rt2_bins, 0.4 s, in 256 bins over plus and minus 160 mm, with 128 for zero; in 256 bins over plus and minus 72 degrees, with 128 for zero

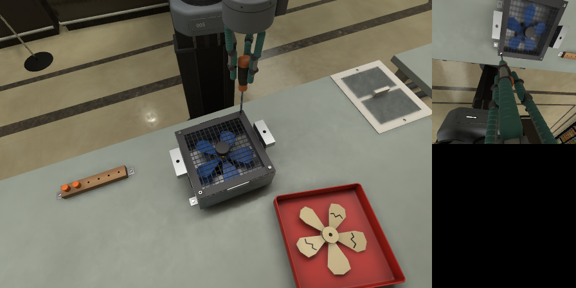R 368 55 255, 0 -1 -100, 89 -46 1, 33. Base. Camera 807 -64 687, -50 4 -86, 15 99 -4

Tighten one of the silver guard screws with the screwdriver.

0 128 130 128 128 128 40 207 128 128 128
